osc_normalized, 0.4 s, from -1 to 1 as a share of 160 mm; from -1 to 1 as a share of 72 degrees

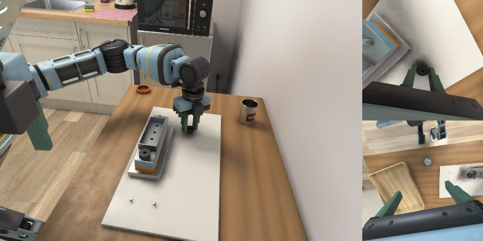R 399 -167 319, 0 0 -100, 0 100 0, 110. L 620 289 36, 0 0 -100, 88 47 0, 31. Base. Camera 568 -329 529, 3 80 -60, 100 0 5

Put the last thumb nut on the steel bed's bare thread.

[0.000, 0.000, 0.000, 0.000, 0.000, 0.000, -1.00, -0.089, 0.001, 0.368, 0.000, 0.000, 0.000, 0.61, 0.000, 0.000, 0.000]
